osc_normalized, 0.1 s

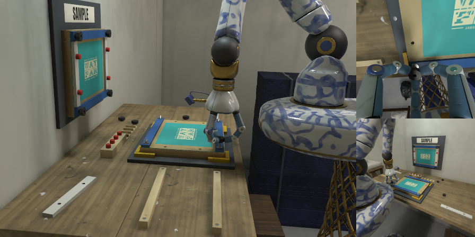R 344 120 64, 0 0 -100, -57 -82 0, 21, tips 0 -19 132, 15 9 132, -16 9 132. Base. Camera 362 1056 384, 10 -96 -27, -99 -12 3

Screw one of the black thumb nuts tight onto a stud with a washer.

[-0.005, 0.001, -0.024, 0.000, 0.000, 0.000, 0.92, 0.000, 0.000, 0.000, 0.000, 0.000, 0.000, 0.000, 0.000, 0.000, 0.000, 0.000, 0.000]
